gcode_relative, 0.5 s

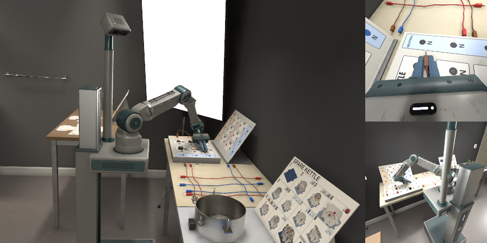R 531 263 56, 19 -79 -58, -97 -24 1, 11. Base. Camera 170 -1601 683, 11 97 -23, 99 -9 7

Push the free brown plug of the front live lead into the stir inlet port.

G91 G1 X1.6 Y14.2 Z36.6 A3.1 B0.4 C0.0 S0.0
